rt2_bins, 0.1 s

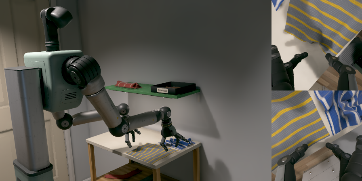R 658 -197 42, 21 2 -98, 90 -38 19, 50, tips 0 -34 145, 23 102 129, 0 33 146, -23 102 129. L 538 31 52, 20 -2 -98, -87 -47 -17, 49, tips 0 34 145, 23 -103 129, 0 -33 147, -23 -103 129. Base. Camera -576 -1282 701, 66 73 -18, 74 -67 -6

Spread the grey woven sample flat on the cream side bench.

0 122 128 128 126 132 137 154 128 128 128 128 128 128 128 128 128 128 128 128 131 127 128 130 132 118 154 128 128 128 128 128 128 128 128 128 128 128 128 128 128 128
